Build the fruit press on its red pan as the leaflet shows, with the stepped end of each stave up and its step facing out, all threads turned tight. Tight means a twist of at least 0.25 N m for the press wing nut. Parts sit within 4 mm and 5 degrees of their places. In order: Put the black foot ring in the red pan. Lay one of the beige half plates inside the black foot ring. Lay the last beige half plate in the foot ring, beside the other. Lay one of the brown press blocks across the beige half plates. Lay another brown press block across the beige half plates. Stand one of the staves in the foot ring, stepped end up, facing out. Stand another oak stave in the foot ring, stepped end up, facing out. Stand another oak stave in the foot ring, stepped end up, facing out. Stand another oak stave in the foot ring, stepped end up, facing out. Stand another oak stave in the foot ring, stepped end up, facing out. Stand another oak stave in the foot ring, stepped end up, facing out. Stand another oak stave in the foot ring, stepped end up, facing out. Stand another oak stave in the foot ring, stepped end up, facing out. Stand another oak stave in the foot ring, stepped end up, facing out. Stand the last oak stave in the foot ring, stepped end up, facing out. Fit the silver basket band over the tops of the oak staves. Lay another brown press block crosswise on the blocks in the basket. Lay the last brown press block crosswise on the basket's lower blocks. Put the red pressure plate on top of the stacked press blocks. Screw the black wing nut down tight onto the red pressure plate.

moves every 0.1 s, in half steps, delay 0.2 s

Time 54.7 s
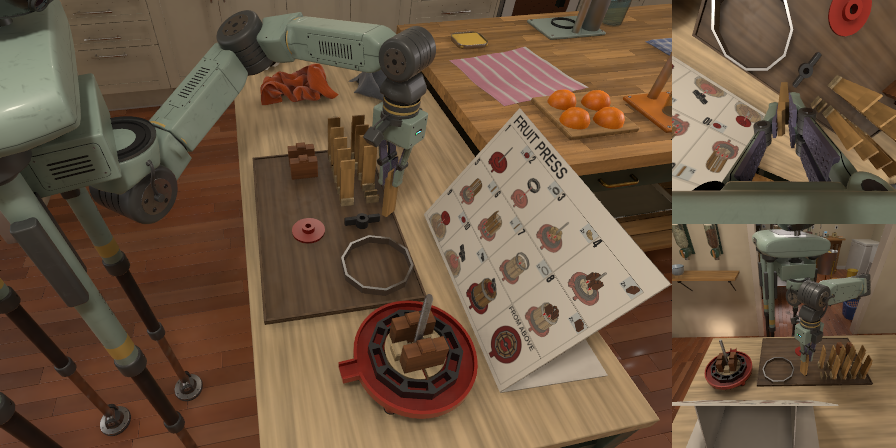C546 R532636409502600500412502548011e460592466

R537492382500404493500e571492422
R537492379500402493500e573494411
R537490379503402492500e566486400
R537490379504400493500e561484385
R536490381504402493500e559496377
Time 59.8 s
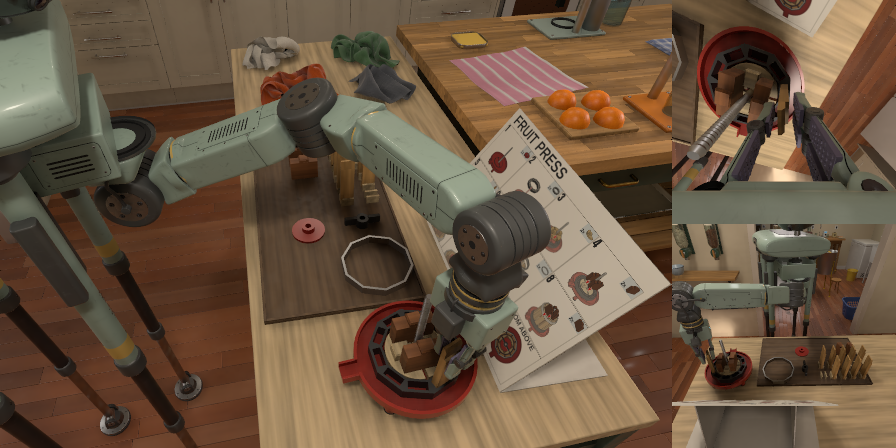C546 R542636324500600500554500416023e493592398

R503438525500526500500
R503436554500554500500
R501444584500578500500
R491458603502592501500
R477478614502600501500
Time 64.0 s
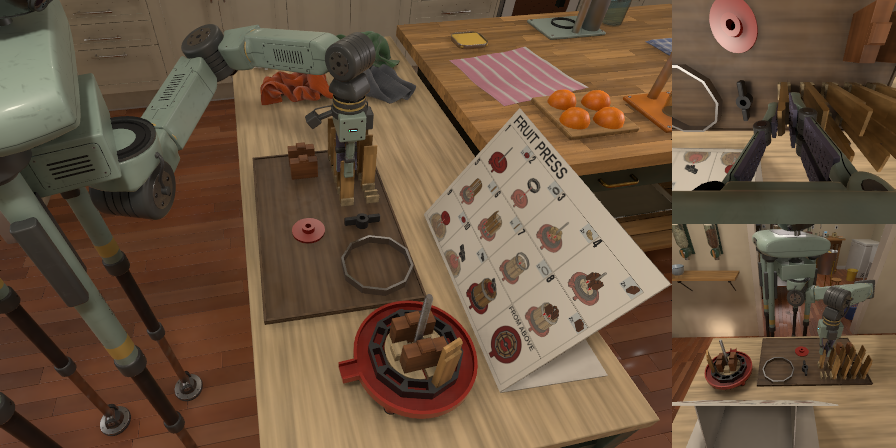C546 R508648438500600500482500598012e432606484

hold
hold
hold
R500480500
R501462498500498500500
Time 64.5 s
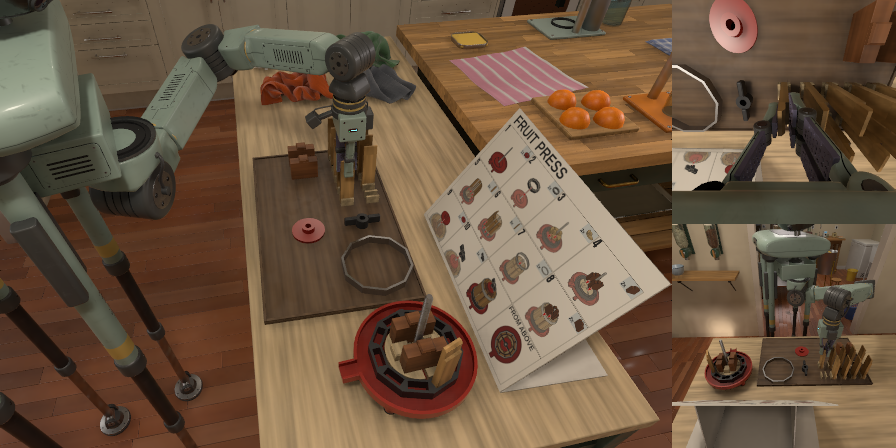C546 R508648438500600500482500598011e432606484

R505460489500488500500
R512470474500472500500
R525478450500444500500
R537482424500416500500e547438459
R544484409499398497500e561448453
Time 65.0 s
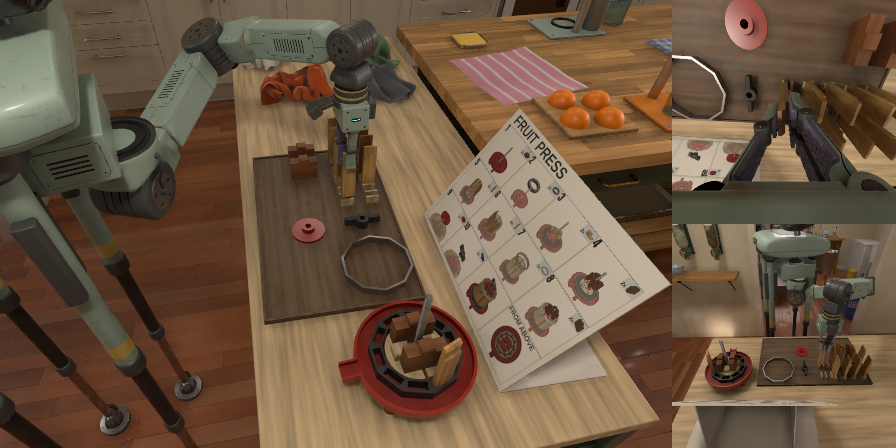C546 R509640435500600500469500595011e436599481

R545486407499396494500e568474456
R547486404497392493500e577492457
R545488403499392494500e581498452
R544488405500394493500e582500446
R544488405502392494500e580498437
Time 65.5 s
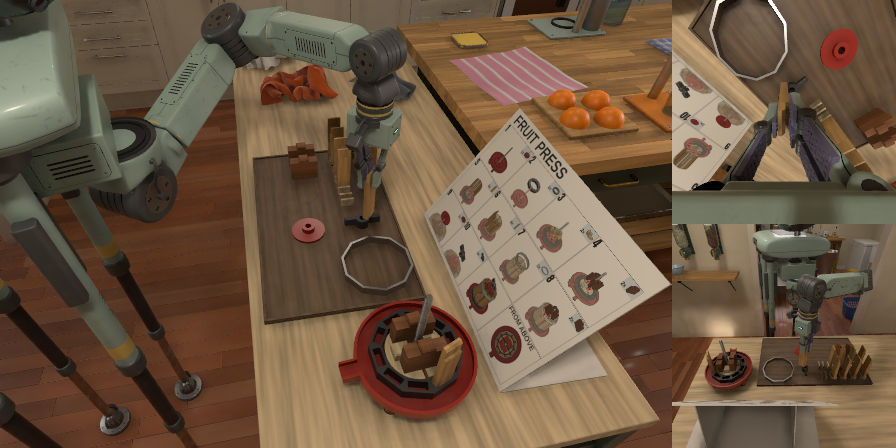C546 R521636411502600500405502533011e455591468

R546488406503390492500e579496427
R545490407504394493500e571488417
R545490407504394493500e571490407
R544488405505392496500e564486396
R543490402505390496500
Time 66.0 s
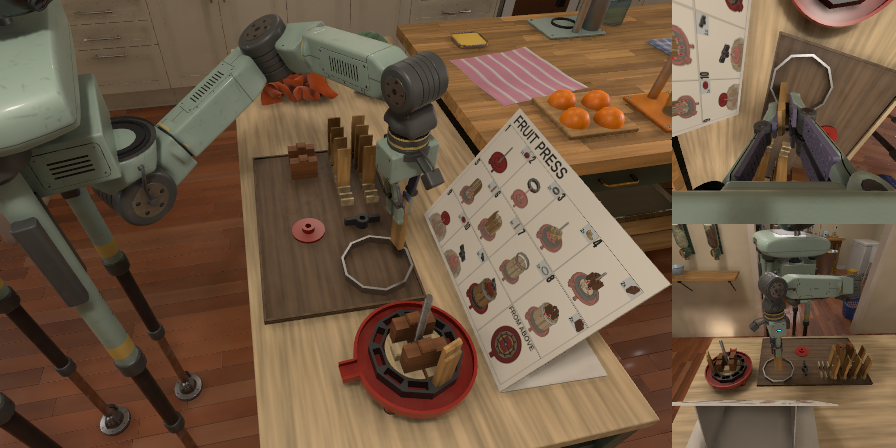C546 R534633384503600508426507433011e476589448

R541488405507394497500
R543488406506394499500
R544488405503392499500
R541492405503392499500
R538494403503392499500
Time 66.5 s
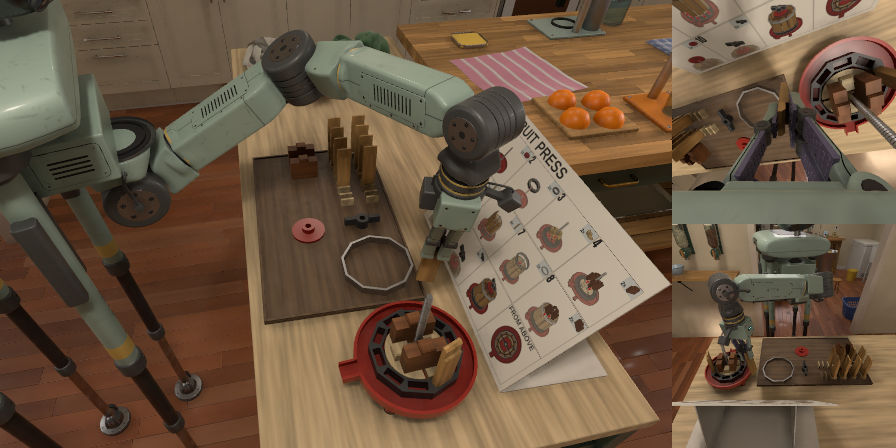C546 R545630359493599511514512402011e488586415

R529502402500394500500
R520510409501400498500
R507516426501418498500
R500518448500442500500
R497510475498468499500
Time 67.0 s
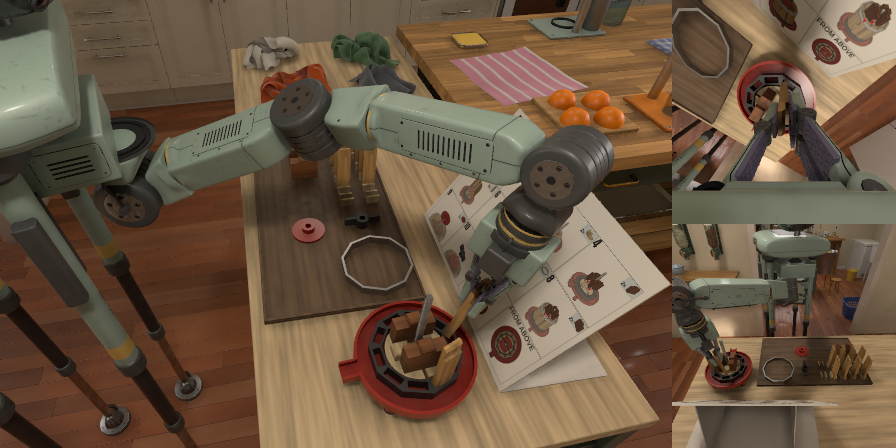C546 R552630336485599504582514445011e492592387

R500504493
hold
hold
R500500500
hold
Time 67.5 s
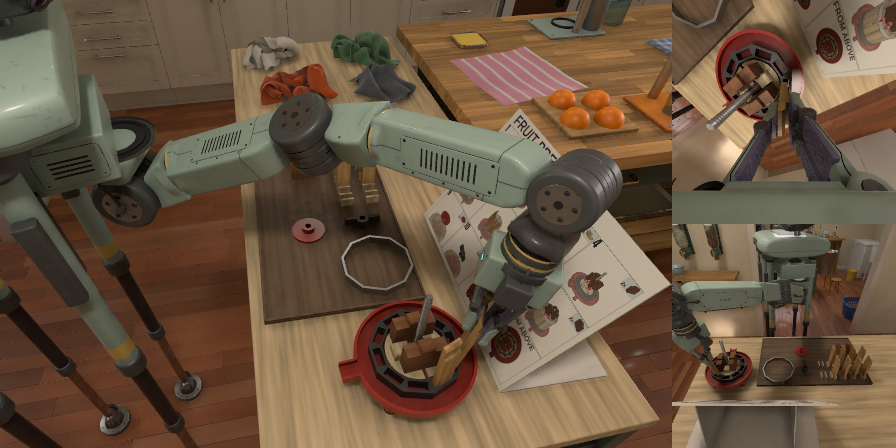C546 R551632331486599500592513462011e492593386

R500504500
R500510500499498502500
R500514500
R500512500
R500510500
R503506502
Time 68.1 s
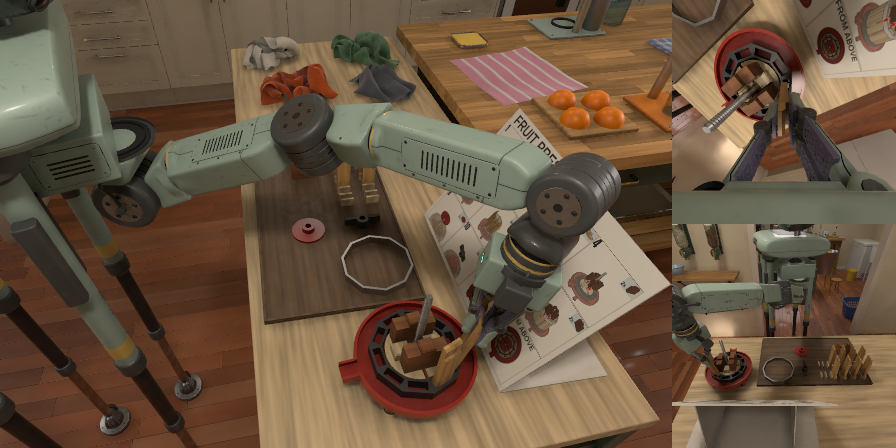C546 R551635331485599500592514463011e492594387

R503504502498500499500
R503504502499500497500
R499506502500500493500
R491508499500500488500
R486508500500500486500
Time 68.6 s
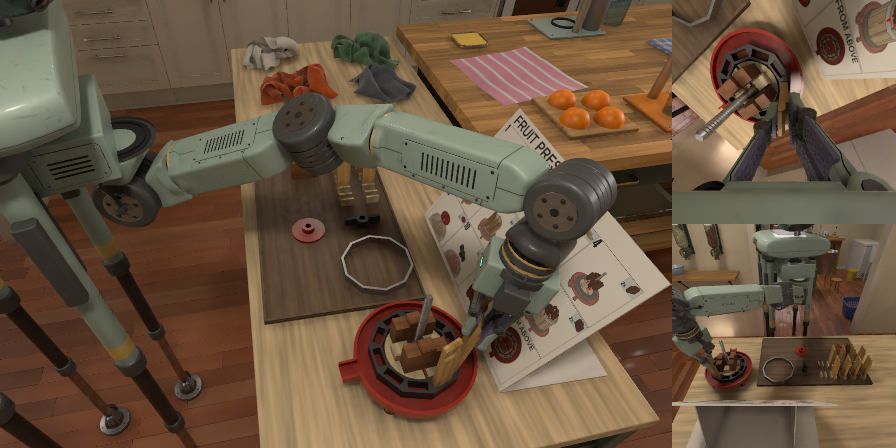C546 R552636332486599500592513463011e492593390

R486510500500498486500
R488514500499498490500e499498539
R491514499500500493500e505510529
R494514501499500497500e505510518
R497512501e502506508
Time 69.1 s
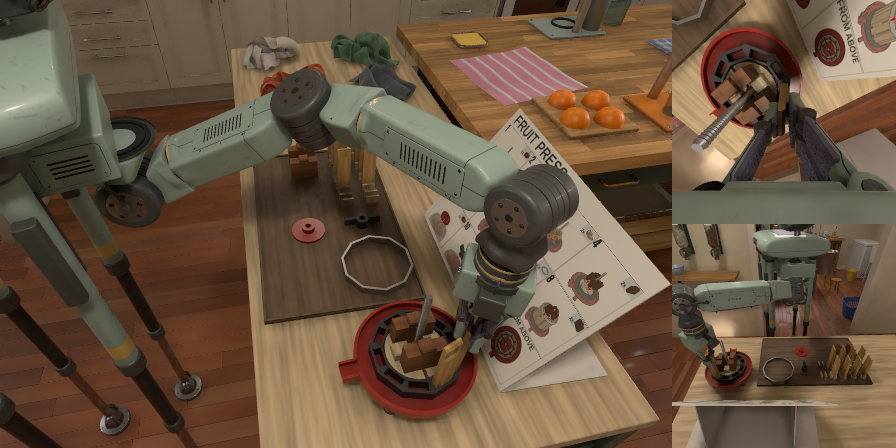C546 R549639332498600499593502464011e492591400

Re501504503
R500504500
hold
hold
R500504500500500500512
hold
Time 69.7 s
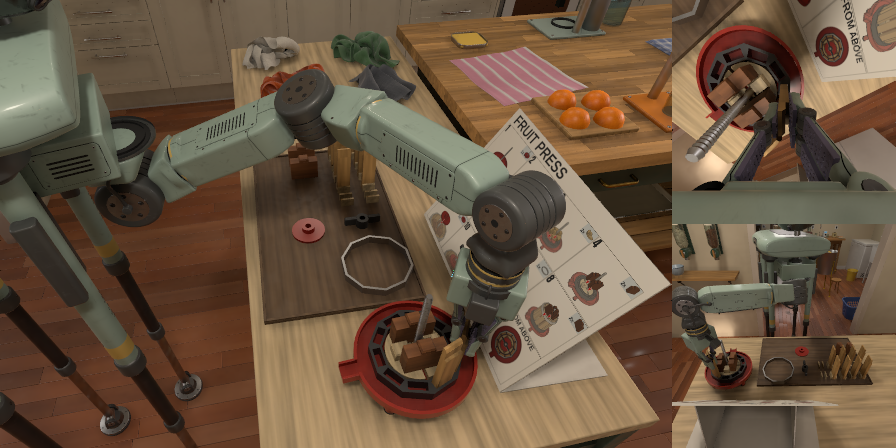C546 R548641332499600499593501464011e492591401

hold
hold
hold
hold
R500486500
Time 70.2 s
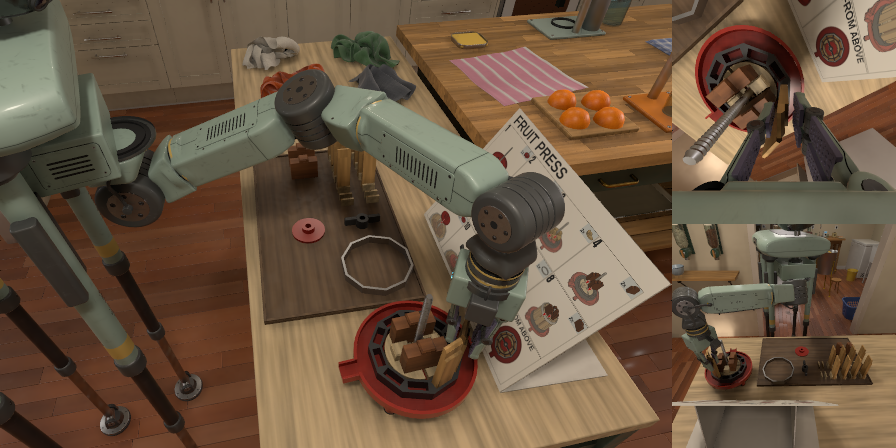C546 R548641332499600499593501464023e492591402

R500462500
R499446502500502500500
R498444506500506500500
R496456526500526500500
R490468553500552500500
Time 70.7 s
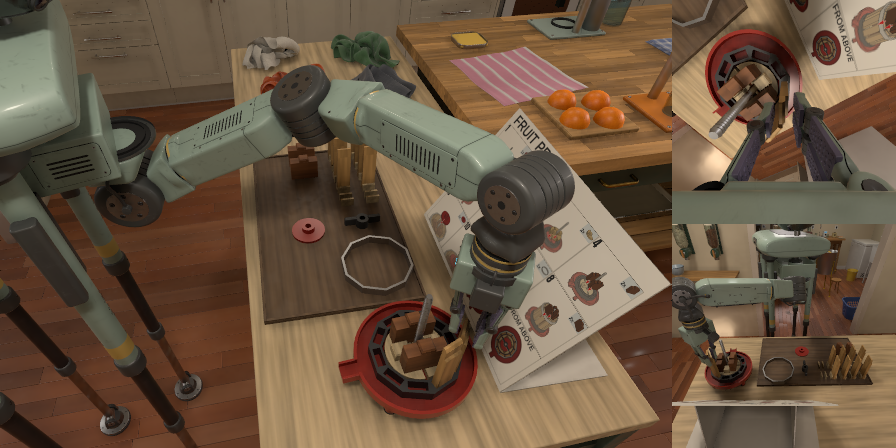C546 R548630333499600499592501460023e491588400

R486484579500578500500
R480494599502598501500
R477504611502608501500
R474508612502610501500
R474510612499612502500
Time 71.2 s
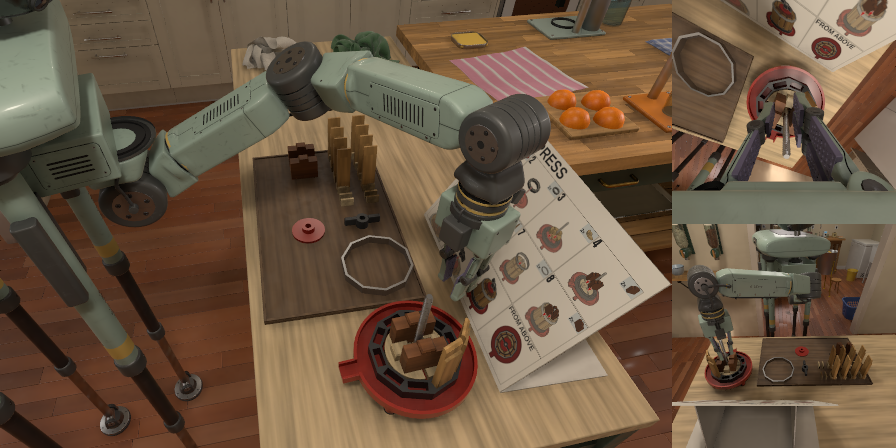C546 R544627353499600500544501410023e487586420

R472510610501612503500
R475510614502612501503
R473508613502612501500
R474508616499614502500
R474510616501614503500
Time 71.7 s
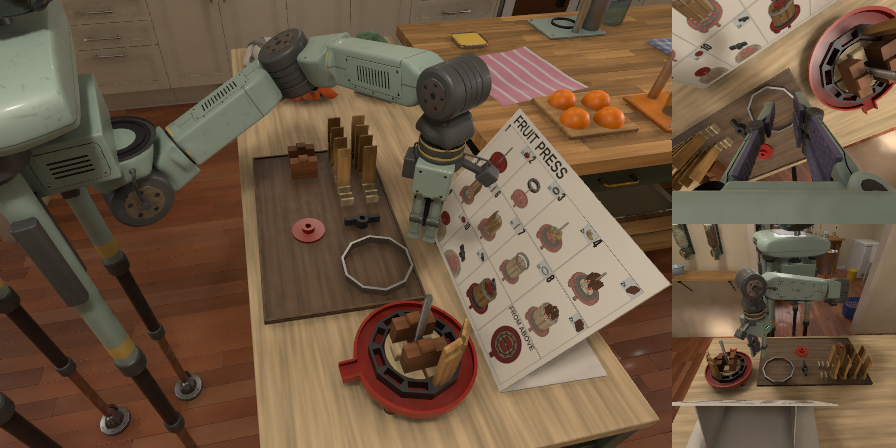C546 R536630385501600501438501421026e479593447

R475510610502610501500e447524573
R475508607502610501500e444520566
R474508604501606503500e438510560
R476508605501606503500e441518555
R475508607501608503500e444524550
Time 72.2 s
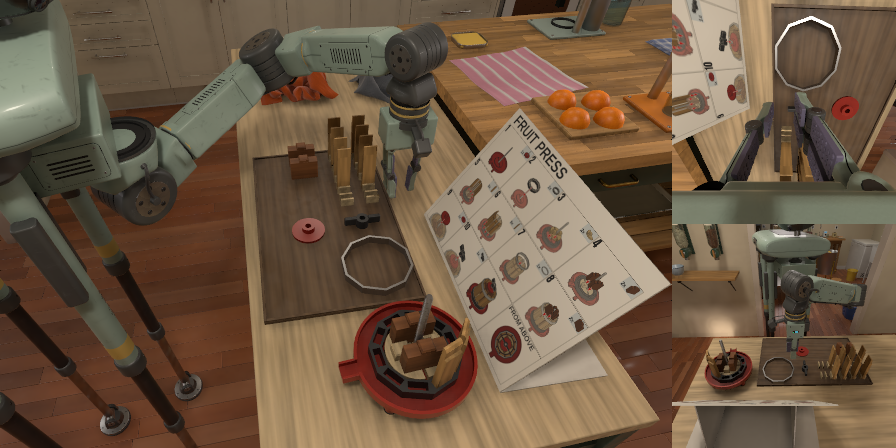C546 R530632411501600500400501499026e464600466

R476508605502606501500e440516545
R475508607502608501500e434504541
R474506604502606501500e434496534
R477506599502600501500e433486526
R483506579502580501500e441470515
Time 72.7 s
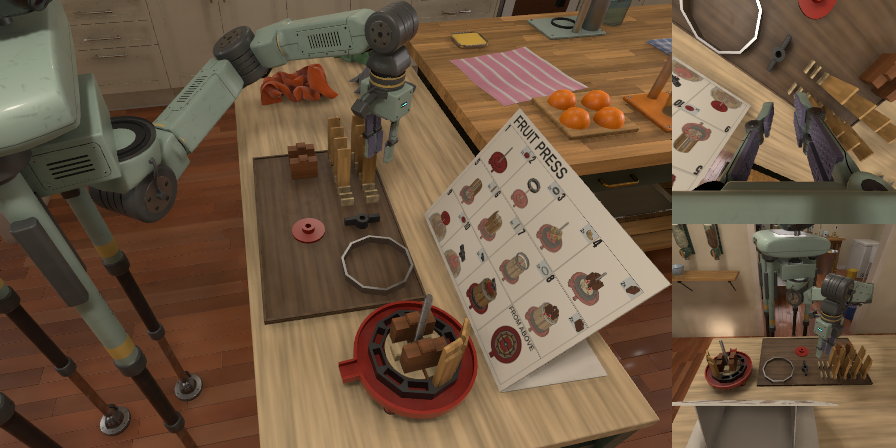C546 R523634439500600500442500582026e448604478

R486504555502558501500e460476508
R493502529500530500500e481492504
R499500509500510500500
hold
hold
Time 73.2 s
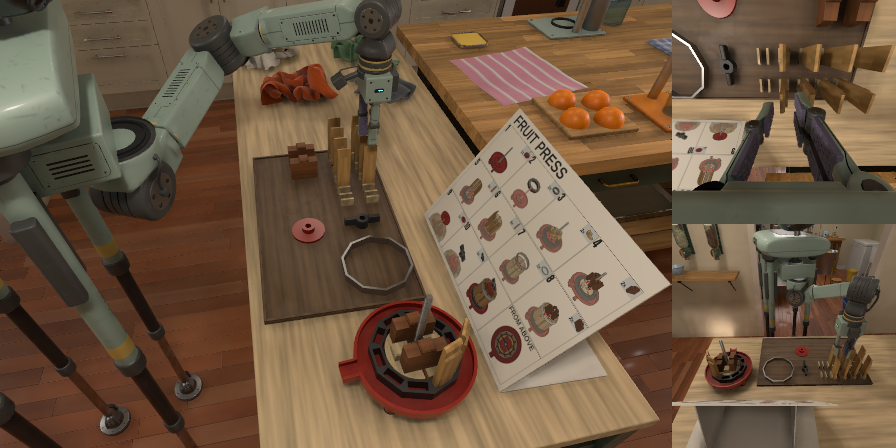C546 R520635452500600500483500598026e439600481

R501518498
R504536498
R506546499
R503546499
R500544500
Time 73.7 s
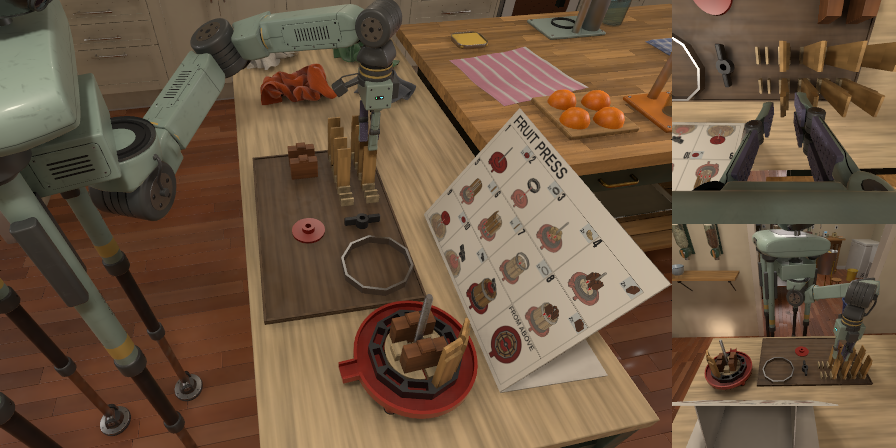C546 R521640451500600500483500599026e439603481

R500538500
R499522502
hold
R500500500
R500500500500500500474
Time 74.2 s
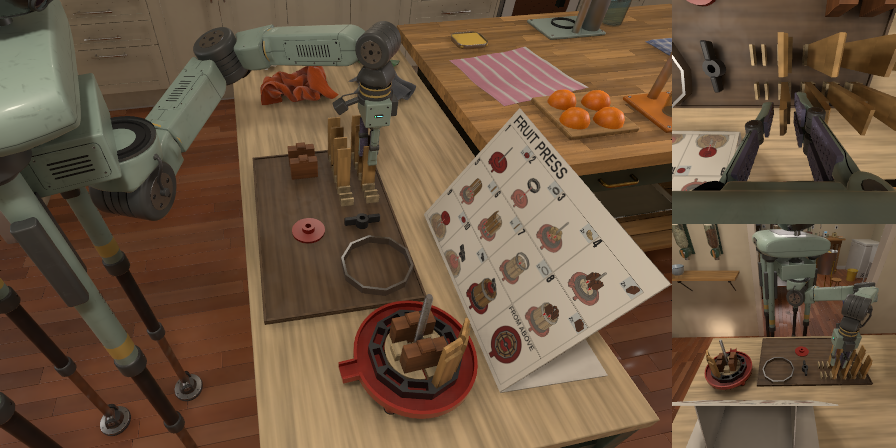C546 R521648451500600500483500598026e438607483

hold
hold
hold
hold
hold
hold
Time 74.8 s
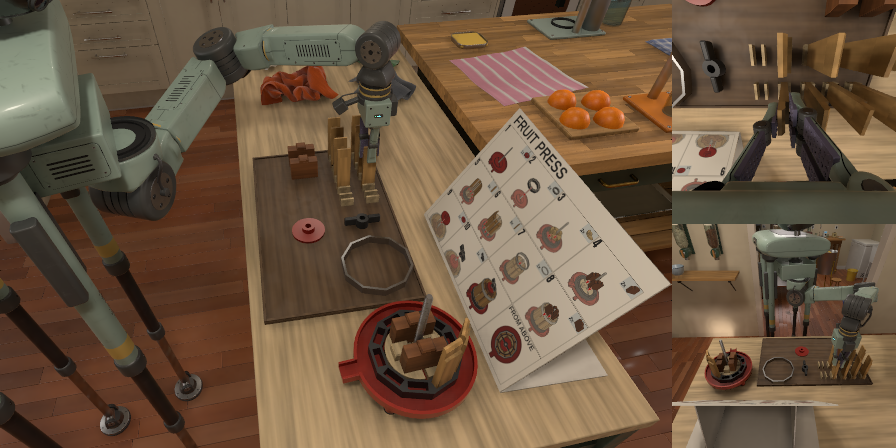C546 R521648452500600500483500598012e438607483

hold
hold
hold
R500480500
R500462496500498500500
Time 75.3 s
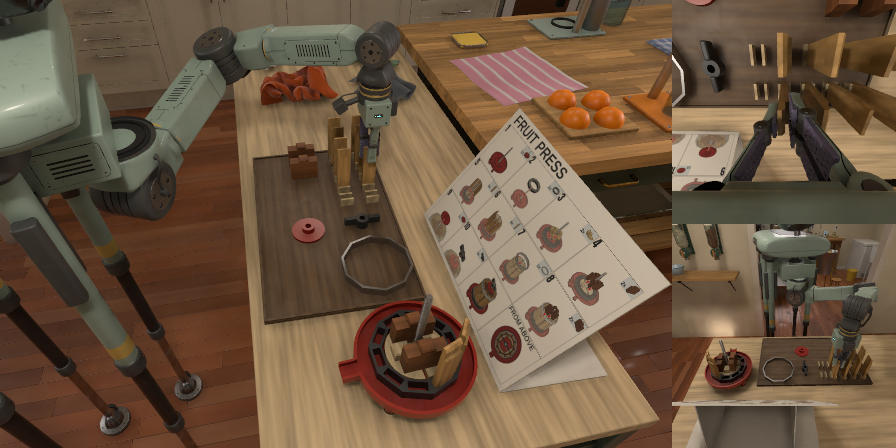C546 R521648452500600500483500598011e438607483

R504460486500484500500
R508472472500464500500
R516482449500436500500
R522488429500410500500
R523490415498394499500
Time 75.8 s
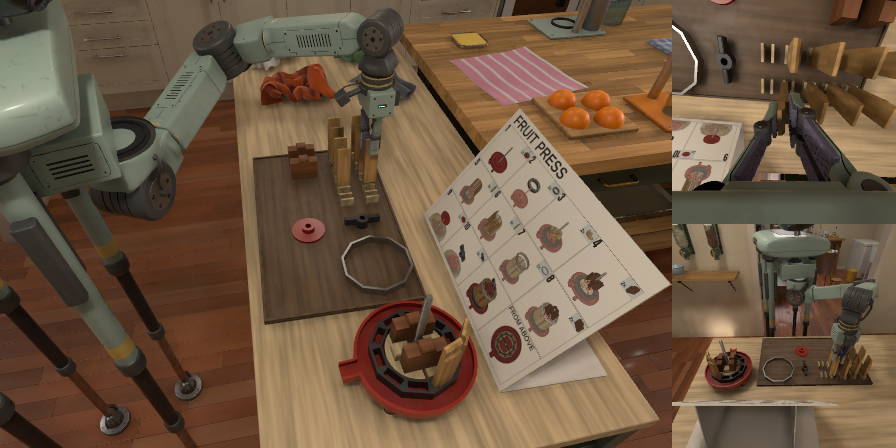C546 R522641448500600500466500594011e442600480

R525490412498388496500e532448461
R525492416499392494500e530452460
R524490418500394496500e542474463
R525490416500390496500e554500468
R525492416502392494500e559504464
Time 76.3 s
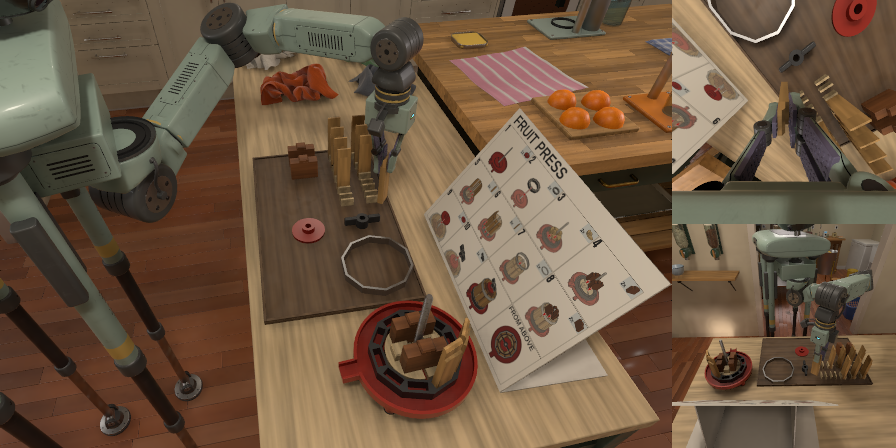C546 R529638424502600501402502517011e452589470

R526494415502390494500e565510458
R524494413503390495500e565506449
R525494412505386496500e566498438
R524492411507386497500e565494428
R523492412507386497500e558486421
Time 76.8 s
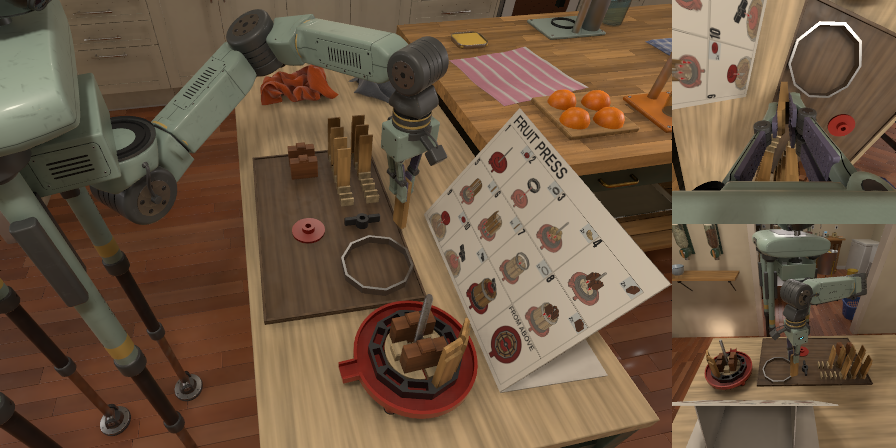C546 R536636401502600506432506427011e469590457

R523494412506386499500
R524492413504388500500e547484411
R525490412504386500500e550506413
R524492413504388500500
R523492412502388501500
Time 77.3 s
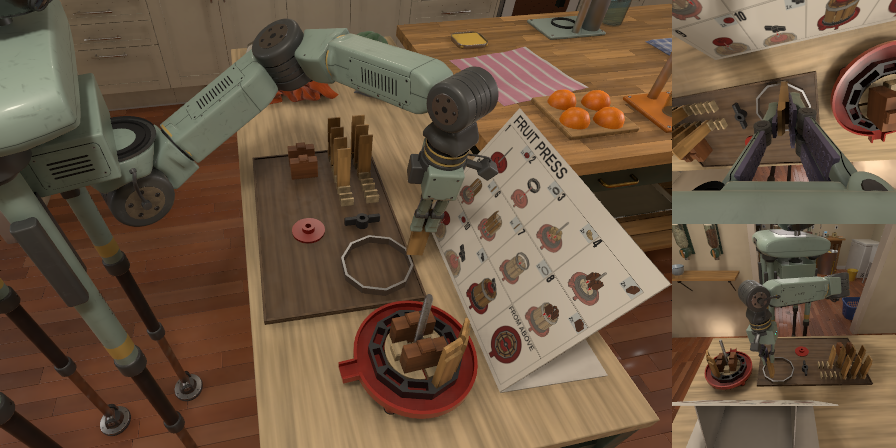C546 R541634380493599510517511402011e483588434

R525490409502386501500
R525490409500386500500
R525494412500390500500
R523498415500392500500
R519502429500408500500
